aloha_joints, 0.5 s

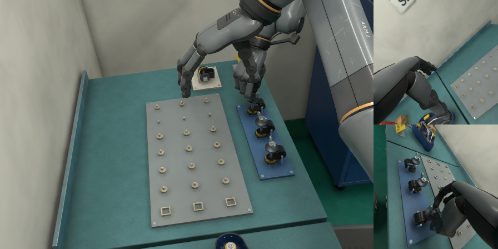R joints 19 91 -64 131 56 -19 4, 397 -234 70, -1 1 -100, 59 81 0, 4, tips 16 31 107, 25 57 109, 6 44 65, -13 41 59. L joints 53 54 -40 137 49 -104 75, 497 92 368, 0 0 -100, -100 0 0, 96, tips 17 13 122, 29 -106 123, 6 -107 125, -18 -107 121. Torso joints 743. Camera 516 642 753, 7 -75 -66, -100 -1 -8
[0.924, 0.945, -0.706, 2.386, 0.857, -1.810, 1.303, 1.00, 0.017, 0.013, 0.122, 0.029, -0.106, 0.123, 0.006, -0.107, 0.125, -0.018, -0.107, 0.121, 0.330, 1.581, -1.111, 2.283, 0.971, -0.330, 0.064, 0.04, 0.016, 0.031, 0.107, 0.025, 0.057, 0.109, 0.006, 0.044, 0.065, -0.013, 0.041, 0.059, 0.743]

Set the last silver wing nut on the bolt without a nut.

[0.925, 0.946, -0.705, 2.384, 0.858, -1.810, 1.302, 1.00, 0.017, 0.013, 0.122, 0.029, -0.106, 0.123, 0.006, -0.107, 0.125, -0.018, -0.107, 0.121, -0.240, 1.233, -0.657, 2.316, 0.095, -0.798, 1.055, 0.00, 0.018, 0.034, 0.105, 0.025, 0.052, 0.107, 0.006, 0.044, 0.065, -0.013, 0.042, 0.058, 0.743]
